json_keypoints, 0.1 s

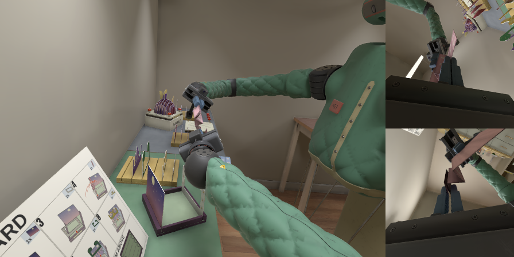R 635 -30 351, 1 100 -2, -85 0 -53, 7. L 632 43 278, -1 -100 2, 86 -2 -50, 0. Camera 694 681 519, -6 -94 -33, -100 3 8
{"right": {"points": [633.3, -149.7, 353.9, 646.1, -29.7, 358.3, 623.2, -29.8, 344.1]}, "left": {"points": [633.1, 163.3, 275.3, 641.0, 43.1, 272.4, 623.4, 43.5, 282.7]}}

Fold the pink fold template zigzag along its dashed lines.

{"right": {"points": [630.7, -149.0, 343.7, 639.1, -28.9, 347.5, 623.4, -29.1, 335.1]}, "left": {"points": [633.2, 163.2, 275.1, 640.7, 43.0, 272.3, 624.3, 43.4, 284.5]}}
